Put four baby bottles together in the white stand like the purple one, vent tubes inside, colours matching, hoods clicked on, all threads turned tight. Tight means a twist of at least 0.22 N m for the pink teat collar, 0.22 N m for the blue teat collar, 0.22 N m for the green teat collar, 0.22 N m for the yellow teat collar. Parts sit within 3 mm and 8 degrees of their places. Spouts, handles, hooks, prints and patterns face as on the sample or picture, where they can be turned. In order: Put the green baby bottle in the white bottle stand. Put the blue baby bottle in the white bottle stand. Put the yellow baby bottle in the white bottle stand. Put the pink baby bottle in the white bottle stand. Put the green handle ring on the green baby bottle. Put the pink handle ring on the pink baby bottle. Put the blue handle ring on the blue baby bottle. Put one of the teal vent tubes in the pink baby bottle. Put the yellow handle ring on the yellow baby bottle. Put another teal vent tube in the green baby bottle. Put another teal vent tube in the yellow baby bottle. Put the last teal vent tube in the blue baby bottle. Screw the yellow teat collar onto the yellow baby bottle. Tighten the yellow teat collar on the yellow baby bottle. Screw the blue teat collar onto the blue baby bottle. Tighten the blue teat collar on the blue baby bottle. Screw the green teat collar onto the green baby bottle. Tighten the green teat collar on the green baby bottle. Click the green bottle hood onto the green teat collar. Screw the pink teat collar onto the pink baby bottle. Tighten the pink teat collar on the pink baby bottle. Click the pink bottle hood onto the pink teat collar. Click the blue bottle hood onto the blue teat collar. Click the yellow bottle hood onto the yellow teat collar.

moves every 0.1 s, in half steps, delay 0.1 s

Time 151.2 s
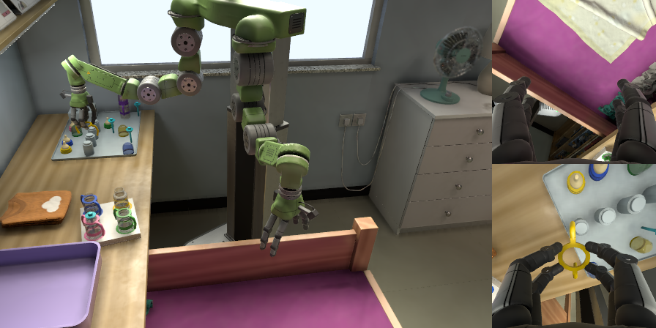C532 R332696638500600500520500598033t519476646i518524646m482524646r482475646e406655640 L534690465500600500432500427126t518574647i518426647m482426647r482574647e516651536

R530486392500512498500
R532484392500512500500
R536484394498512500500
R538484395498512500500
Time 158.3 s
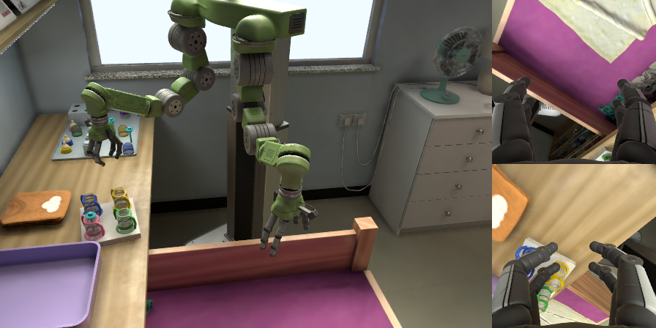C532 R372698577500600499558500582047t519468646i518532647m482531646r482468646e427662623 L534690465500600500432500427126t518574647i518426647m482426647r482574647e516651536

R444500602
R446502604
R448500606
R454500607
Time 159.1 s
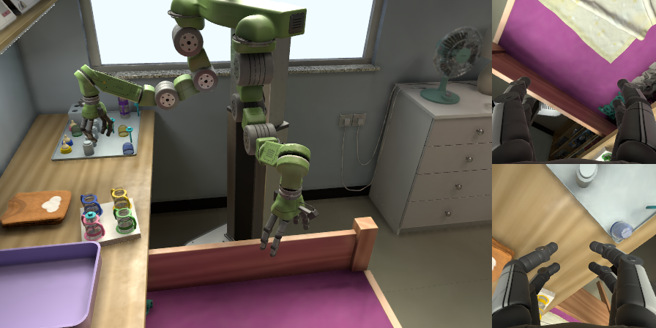C532 R351698621501600499556500583047t519468646i518532647m482531646r482468646e423659635 L534690465500600500432500427126t518574647i518426647m482426647r482574647e516651536

R481500615
R485500613
R489498614
R491498616
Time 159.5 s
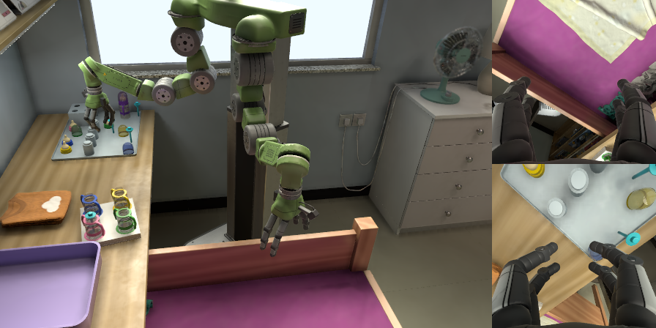C532 R347698645500600499556500583047t519468646i518532647m482531646r482468646e421657641 L534690465500600500432500427126t518574647i518426647m482426647r482574647e516651536

R493500616
R493500616502498500500
R495498614
R495506612
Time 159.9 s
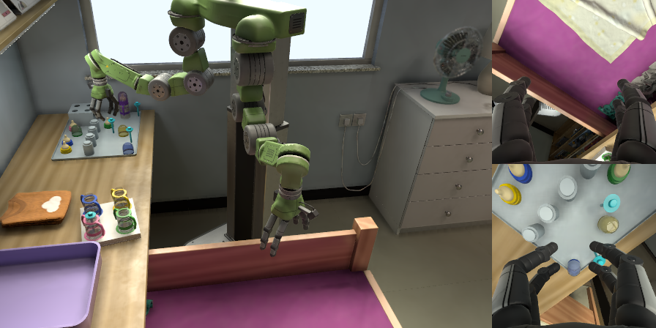C532 R345698669501600500556500583047t519468646i518532647m482531646r482468646e417655648 L534690465500600500432500427126t518574647i518426647m482426647r482574647e516651536

R496520608
R497536588
R498554554
R500556526
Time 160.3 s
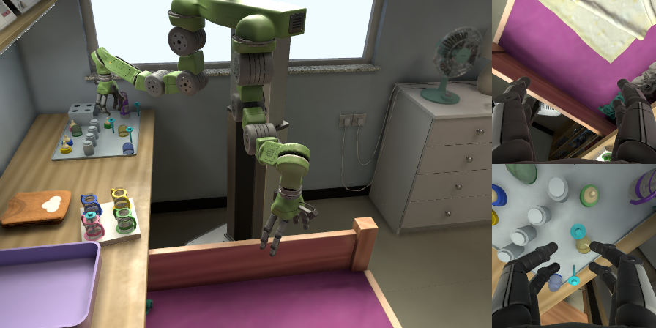C532 R344702689501600500556500583047t519468646i518532647m482531646r482468646e412654657 L534690465500600500432500427126t518574647i518426647m482426647r482574647e516651536

R501542510
R500522502
R500508498500500502500
R502502500
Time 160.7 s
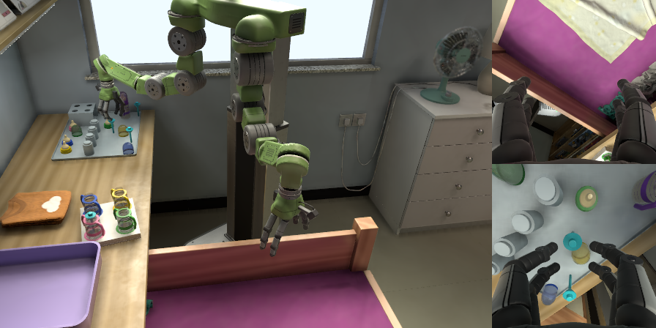C532 R343712692501600500556500583047t519468646i518532647m482531646r482468646e411658658 L534690465500600500432500427126t518574647i518426647m482426647r482574647e516651536

hold
hold
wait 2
R502498498
hold
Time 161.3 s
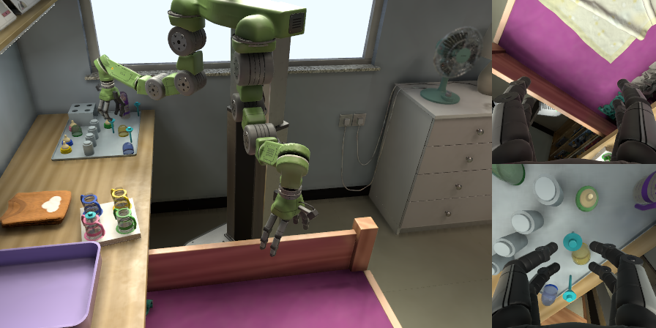C532 R343712692500600500556500583047t519468646i518532647m482531646r482468646e411659658 L534690465500600500432500427126t518574647i518426647m482426647r482574647e516651536

hold
hold
R502512498t500505500i500494500m500495500r500505500
R502524498t500511500i500489500m500489500r500511500
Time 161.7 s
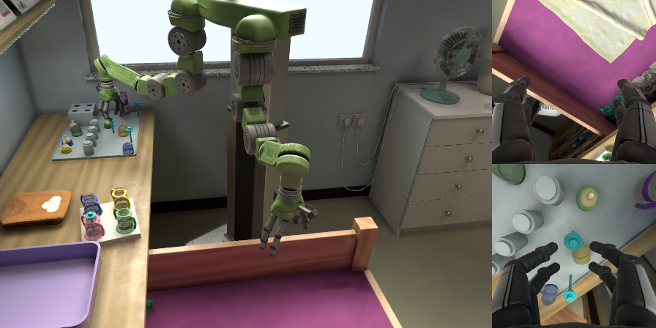C532 R343712692500600500556500583047t519468646i518532647m482531646r482468646e412659658 L534690465500600500432500427126t518574647i518426647m482426647r482574647e516651536

R502524498t500511500i500488500m500489500r500512500
R500512500t500511500i500488500m500489500r500512500
Rt500511500i500488500m500489500r500512500
Rt500502500i500497499m500497500r500503499
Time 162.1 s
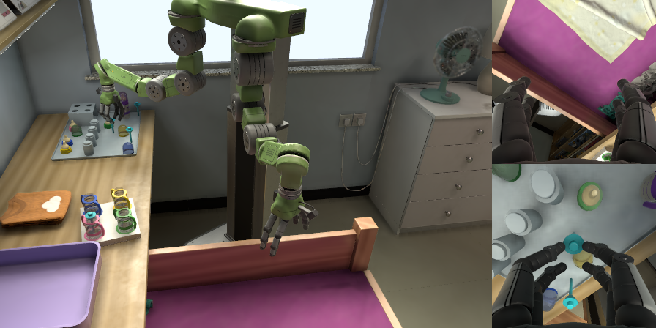C532 R343716691500600500556500583024t519480646i518520647m482521646r482480647e412660658 L534690465500600500432500427126t518574647i518426647m482426647r482574647e516651536

Rt500504498i500492497m500493498r500507497
Rt500507496i500487494m500491495r500510495
Rt500509497m500490496
hold
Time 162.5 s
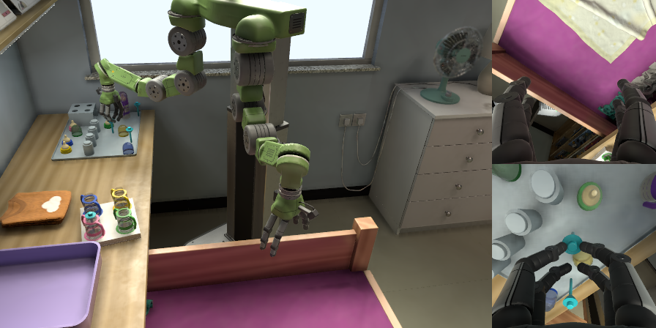C532 R343716691500600500556500583018t519483646i518516646m482513645r482488644e412660657 L534690465500600500432500427126t518574647i518426647m482426647r482574647e516651536

hold
hold
R502494500
R502488500
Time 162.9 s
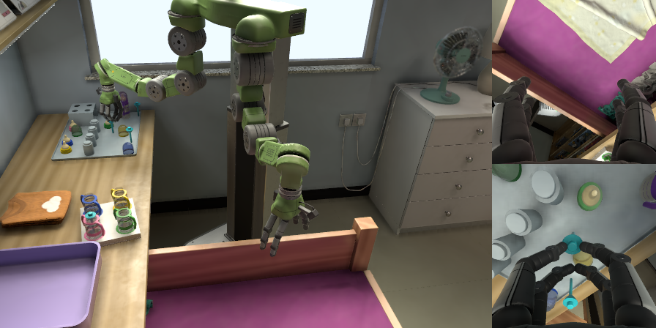C532 R343716691500600500556500583017t519483647i518516646m482507643r482493642e412660658 L534690465500600500432500427126t518574647i518426647m482426647r482574647e516651536

R502478502
R502470502
R502468500
R502474500
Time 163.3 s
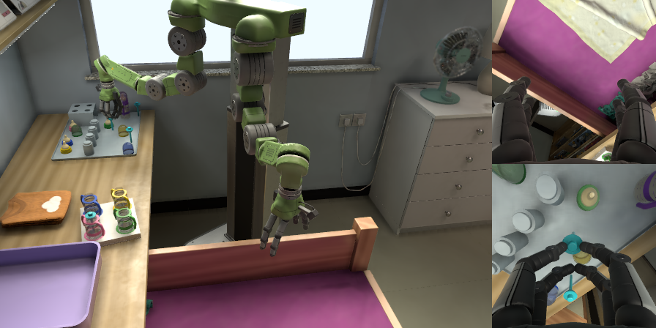C532 R343712692500600500556500583017t519483647i518516646m482507643r482493642e412659658 L534690465500600500432500427126t518574647i518426647m482426647r482574647e516651536

R500486500
hold
hold
R502498502
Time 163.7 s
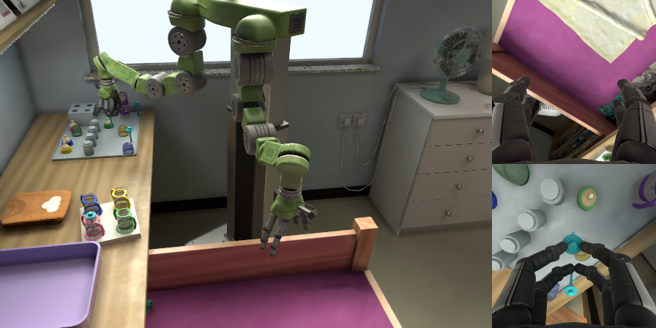C532 R343709691500600500556500583017t519483647i518516646m482507643r482493642e412657658 L534690465500600500432500427126t518574647i518426647m482426647r482574647e516651536

hold
R502490502
R502478500
R500460494
R497446482
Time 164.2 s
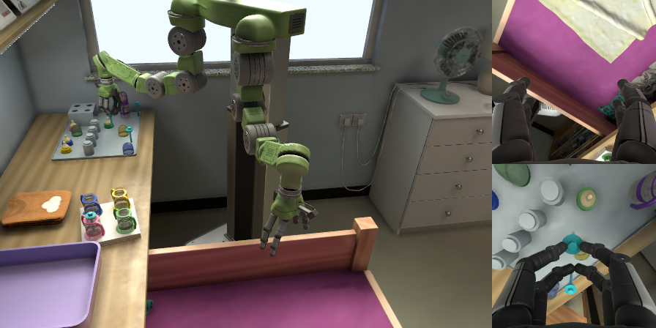C532 R343706692500600500556500583017t519483647i518516646m482507643r482493642e411656658 L534690465500600500432500427126t518574647i518426647m482426647r482574647e516651536

R491442455
R486446425
R481454404
R480462396
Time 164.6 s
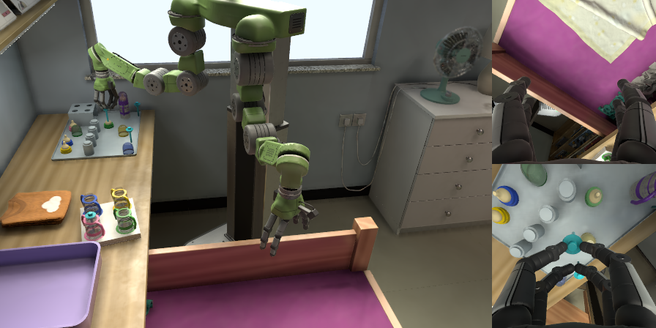C532 R341695682500600500556500583017t519483647i518516646m482507643r482493642e411652655 L534690465500600500432500427126t518574647i518426647m482426647r482574647e516651536

R480464394
R484466394
R488468395e497474464 Le500502500
R490472393
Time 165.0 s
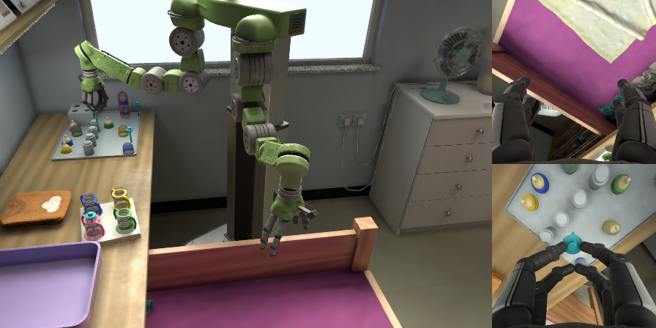C532 R337687659500600500556500583017t519483647i518516646m482507643r482493642e410648647 L534690465500600500432500427126t518574647i518426647m482426647r482574647e516651536

R494480389
R499490388
R505494388
R512498389
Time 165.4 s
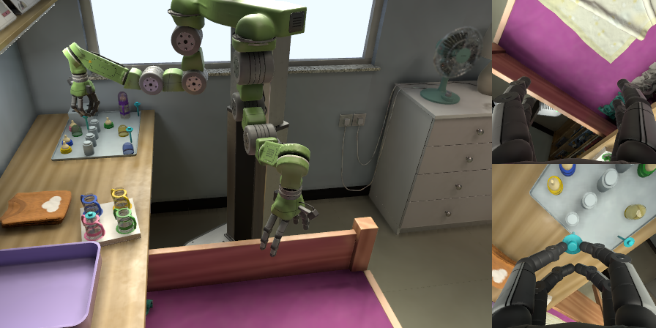C532 R336683639500600500556500583017t519483647i518516646m482507643r482493642e409645639 L534690465500600500432500427126t518574647i518426647m482426647r482574647e516651536

R520500391
R524498392
R530498392
R536500392
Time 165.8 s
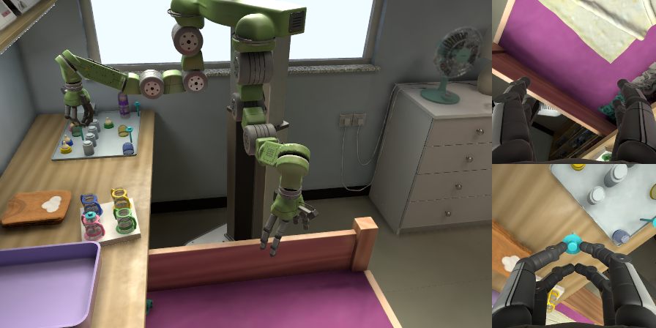C532 R340683611500600501556500583017t519483647i518516646m482507643r482493642e410646631 L534690465500600500432500427126t518574647i518426647m482426647r482574647e516651536

R544500395
R548498399
R554498402
R557498404
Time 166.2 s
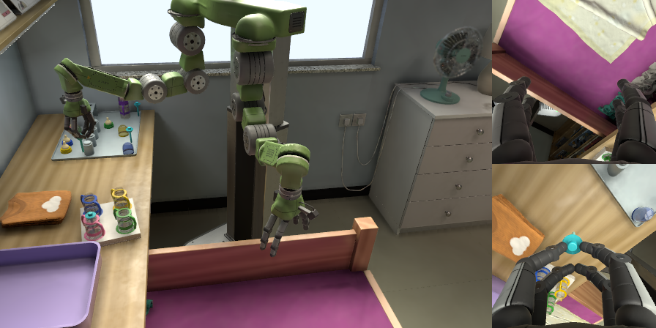C532 R349683589500600501556500583017t519483647i518516646m482507643r482493642e413647623 L534690465500600500432500427126t518574647i518426647m482426647r482574647e516651536

R561498406
R565498409
R569500411
R569500413
